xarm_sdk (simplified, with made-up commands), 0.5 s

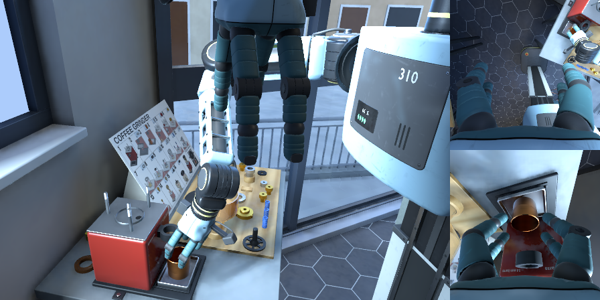R 439 -152 83, 31 -21 -93, 58 81 1, 53, tips 19 -35 131, 19 35 131, -19 36 131, -19 -36 131. L 383 152 506, 0 0 -100, 0 -100 0, 112, tips 19 66 131, 19 -66 131, -19 -66 131, -19 66 131. Base. Camera 460 435 605, -17 -89 -42, -98 17 3
right.set_servo_cartesian([438.9, -152.1, 83.0, 179.1, 22.0, 143.9])
right.set_gripper_position(404)
right.move_thumb(18.9, -34.5, 131.2)
right.move_index(18.6, 34.8, 130.6)
right.move_middle(-18.6, 35.8, 130.8)
right.move_ring(-18.6, -36.0, 130.8)
left.set_servo_cartesian([382.8, 152.4, 505.9, 179.9, 0.1, 0.1])
left.set_gripper_position(850)
left.move_thumb(18.6, 66.1, 131.0)
left.move_index(18.6, -66.1, 131.1)
left.move_middle(-18.6, -66.1, 131.1)
left.move_ring(-18.6, 66.1, 131.0)
base.move(0.0, 0.0, 0.0)

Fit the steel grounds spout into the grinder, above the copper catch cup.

right.set_servo_cartesian([381.1, -184.0, 173.9, 179.3, 20.7, 122.3])
right.set_gripper_position(378)
right.move_thumb(17.9, -32.9, 131.2)
right.move_index(18.6, 33.0, 131.5)
right.move_middle(-18.6, 32.9, 130.8)
right.move_ring(-18.6, -33.1, 130.9)
left.set_servo_cartesian([382.8, 152.4, 506.0, 179.9, 0.0, 0.1])
base.move(-0.1, -0.1, 0.0)
